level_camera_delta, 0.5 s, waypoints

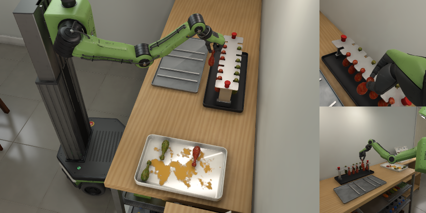R 250 982 1248, -1 99 14, 99 -1 15, 4, tips 16 33 124, 16 59 125, 7 45 62, -10 43 56. Base. Camera 1200, -1 74 67, 100 1 0

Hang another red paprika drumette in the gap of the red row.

R498557500499501500496t502526489i505474488m500500500r500500500 B500500500
